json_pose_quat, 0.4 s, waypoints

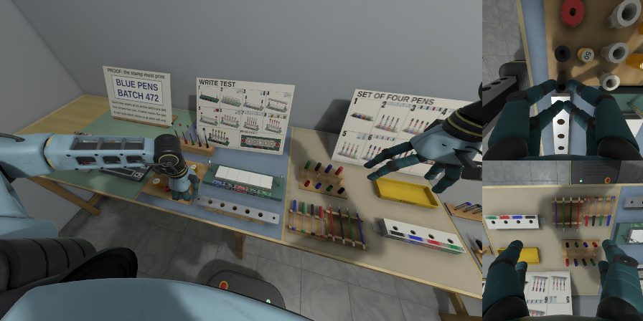R 435 -292 255, 0 0 -100, 0 100 0, 112, tips 19 -66 131, 19 66 131, -19 66 131, -19 -66 131. L 351 273 50, 0 0 -100, 100 0 0, 13, tips 19 14 131, 19 -16 131, -19 -4 131, -19 8 131. Base. Head 15 50. Camera 127 20 569, 62 17 -77, 26 -97 0
{"right": {"position": [0.435, -0.292, 0.255], "rotation": [0.001, 0.000, -1.000, 0.000], "gripper": 0.112, "thumb": [0.019, -0.066, 0.131], "index": [0.019, 0.066, 0.131], "middle": [-0.019, 0.066, 0.131], "ring": [-0.019, -0.066, 0.131]}, "left": {"position": [0.351, 0.273, 0.050], "rotation": [0.001, 0.708, 0.706, 0.002], "gripper": 0.013, "thumb": [0.019, 0.014, 0.131], "index": [0.019, -0.016, 0.131], "middle": [-0.019, -0.004, 0.131], "ring": [-0.019, 0.008, 0.131]}, "base": [0.000, 0.000, 0.000], "head": [0.263, 0.871]}

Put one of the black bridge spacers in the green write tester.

{"left": {"position": [0.351, 0.272, 0.084], "gripper": 0.000, "thumb": [0.019, 0.009, 0.129], "index": [0.019, -0.007, 0.129], "middle": [-0.019, 0.004, 0.127], "ring": [-0.019, 0.000, 0.128]}, "head": [0.263, 0.870]}
